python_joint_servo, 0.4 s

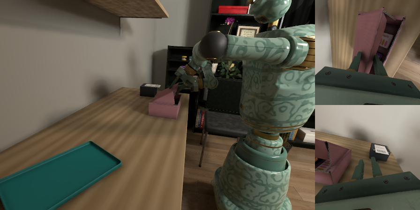R joints 89 45 -124 131 9 -111 127, 520 -182 873, 98 3 -17, 10 -91 40, 22. L joints 106 18 -103 109 83 -96 36, 541 23 890, 56 -1 -83, -83 3 -56, 35. Torso joints 235. Base. Camera 484 918 1109, 15 -93 -34, -98 -18 5
right.servo_j([1.558, 0.786, -2.164, 2.286, 0.152, -1.932, 2.210])
right.gripper.move(0.022)
left.servo_j([1.844, 0.306, -1.791, 1.910, 1.456, -1.677, 0.623])
left.gripper.move(0.035)
torso.move(0.235)
base.move(0.000, 0.000, 0.000)

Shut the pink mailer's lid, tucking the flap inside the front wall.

right.servo_j([1.719, 0.948, -2.163, 2.282, 0.159, -1.527, 1.550])
left.servo_j([1.805, 0.306, -1.801, 1.895, 1.487, -1.646, 0.595])
left.gripper.move(0.050)
torso.move(0.236)
